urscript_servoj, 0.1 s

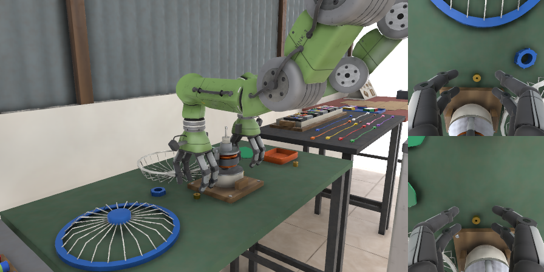R joints -10 -19 44 64 146 108 -24, 431 -133 808, 0 0 -100, -100 1 0, 60, tips 18 -39 147, 18 38 147, -18 38 147, -18 -38 147. L joints -11 -22 45 68 145 109 -25, 418 134 815, 1 0 -100, 100 -1 1, 67, tips 19 43 147, 18 -40 147, -18 -40 147, -18 40 147. Torso joints 812. Base. Camera -148 732 1143, 65 -73 -23, -75 -66 -1
servoj([-0.1818, -0.3274, 0.7637, 1.1160, 2.5436, 1.8785, -0.4117]) # right
rq_move(133) # right
set_thumb([0.018, -0.039, 0.147]) # right
set_index([0.018, 0.038, 0.147]) # right
set_middle([-0.018, 0.038, 0.147]) # right
set_ring([-0.018, -0.038, 0.147]) # right
servoj([-0.1868, -0.3848, 0.7824, 1.1797, 2.5271, 1.9090, -0.4356]) # left
rq_move(120) # left
set_thumb([0.019, 0.043, 0.147]) # left
set_index([0.018, -0.040, 0.147]) # left
set_middle([-0.018, -0.040, 0.147]) # left
set_ring([-0.018, 0.040, 0.147]) # left
set_torso([0.812])
set_base([0.000, 0.000, 0.0000])

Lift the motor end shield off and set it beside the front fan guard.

servoj([-0.1704, -0.3680, 0.8197, 1.1499, 2.5062, 1.9538, -0.4609]) # right
rq_move(86) # right
set_thumb([0.018, -0.050, 0.147]) # right
set_index([0.018, 0.050, 0.147]) # right
set_middle([-0.018, 0.050, 0.147]) # right
set_ring([-0.018, -0.050, 0.147]) # right
servoj([-0.2451, -0.4155, 0.8652, 1.2160, 2.4575, 2.0426, -0.4482]) # left
rq_move(86) # left
set_thumb([0.019, 0.049, 0.147]) # left
set_index([0.018, -0.050, 0.146]) # left
set_middle([-0.018, -0.049, 0.146]) # left
set_ring([-0.018, 0.049, 0.146]) # left
set_base([0.000, 0.000, -0.0002])
